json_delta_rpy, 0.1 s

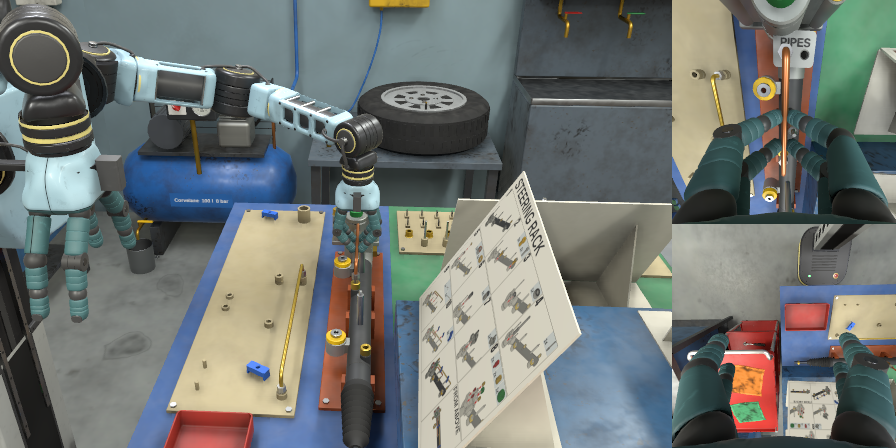R 308 -362 411, 0 0 -100, 0 100 0, 112, tips 19 -66 131, 19 66 131, -19 66 131, -19 -66 131. L 568 189 136, 0 2 -100, 100 1 0, 1, tips 19 9 130, 19 -8 130, -19 -8 130, -19 9 130. Base. Camera 594 -893 757, -5 88 -47, 100 6 0

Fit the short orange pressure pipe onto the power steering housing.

{"left": {"position": {"x": -0.4, "y": 0.1, "z": -2.3}, "grip": 0.00}}
